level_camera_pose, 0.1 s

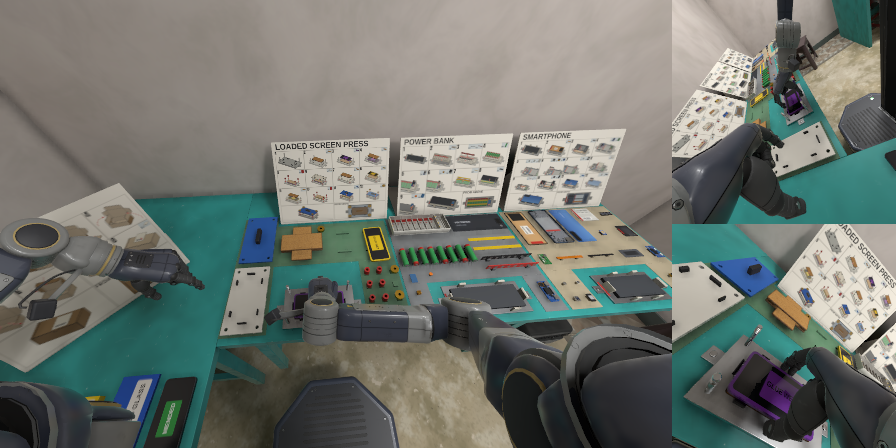R -49 642 251, 2 100 1, -8 0 100, 75, tips 15 2 124, 24 92 126, 6 92 125, -10 43 56, -22 41 52. L -366 497 224, 1 100 0, -97 1 -26, 54, tips 15 0 124, 15 -94 125, 6 -44 74, -10 -40 66, -21 -40 59. Base. Camera 667, 0 76 65, 100 0 0
R488661313502600501492500600075t500500500i500500500m500500500r500500500l500500500 L408624306501600500403501474054t500500500i500500500m500500500r500500500l500500500 B500500500

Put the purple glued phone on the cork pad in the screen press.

R488660313502600500492500600080t500497500i500501500m500504500r500498507l501498506 Lm500500499r500500499
